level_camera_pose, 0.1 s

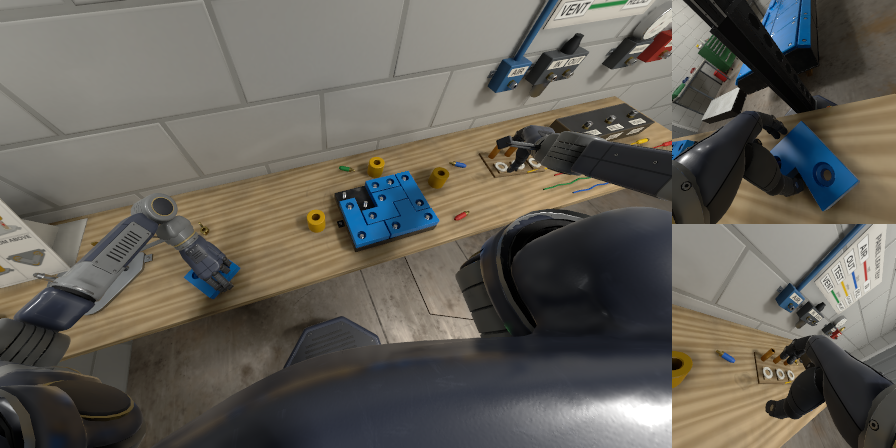R 509 459 488, 20 94 27, 33 -33 89, 68, tips 15 5 125, 24 88 126, 7 88 126, -10 40 66, -22 39 59. L -341 634 190, 0 100 0, -72 0 69, 74, tips 15 -2 125, 23 -91 126, 6 -91 125, -10 -40 66, -22 -39 59. Base. Head -17 60. Camera 660, 0 87 50, 100 0 0
R627615372520594527533467589068t500500500i500500500m500500500r500500500l500500500 L415658298500600500428500569074t500500500i500500500m500500500r500500500l500500500 B500500500 E500500

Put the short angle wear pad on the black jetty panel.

Ri500499500 L415659298500600500428500569074m500501500
